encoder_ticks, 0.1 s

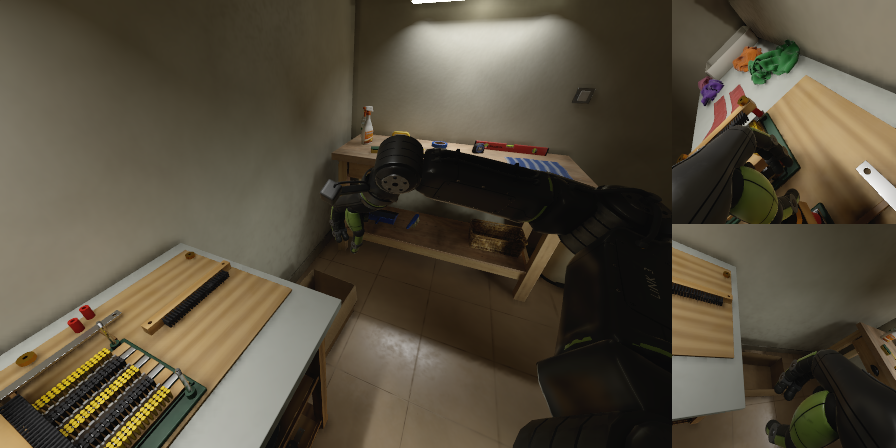R joints 109 69 -92 118 76 -77 51, 468 -283 261, -1 0 -100, 100 0 -1, 30, tips 15 24 124, 24 69 125, 6 69 125, -10 40 66, -21 39 59. L joints 92 37 -101 60 72 -111 138, 547 398 124, 0 0 -100, 48 -88 0, 26, tips 16 -32 122, 24 -73 126, 7 -73 125, -10 -40 66, -21 -39 60. Torso joints 445. Base. Camera 100 -43 585, 73 -42 -54, -50 -87 0
3292,2832,1005,3393,2910,1167,2628,30,15,24,124,24,69,125,6,69,125,-10,40,66,-21,39,59,3093,2464,899,2731,2873,788,3623,26,16,-32,122,24,-73,126,7,-73,125,-10,-40,66,-21,-39,60,445,0,0,2048

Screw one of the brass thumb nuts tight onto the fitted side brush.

3293,2835,1005,3397,2910,1167,2629,30,15,25,124,24,69,125,6,69,125,-10,40,66,-21,39,59,3094,2419,881,2667,2916,778,3667,36,21,-21,124,24,-73,125,6,-73,125,-10,-40,66,-21,-39,60,446,0,0,2048
